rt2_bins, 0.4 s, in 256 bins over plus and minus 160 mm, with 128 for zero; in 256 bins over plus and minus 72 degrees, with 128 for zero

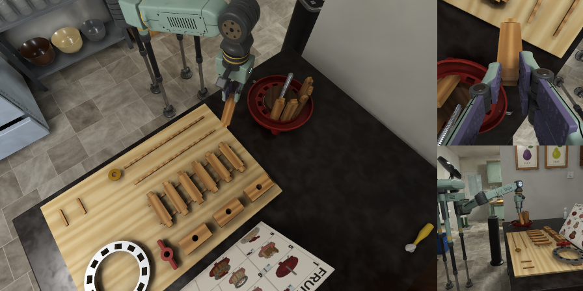R 790 -94 975, 1 -1 -100, -86 -51 0, 19. Base. Camera 1126 -355 1551, -34 22 -91, 53 85 0

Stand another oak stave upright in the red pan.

0 146 201 128 160 145 95 255 128 128 128
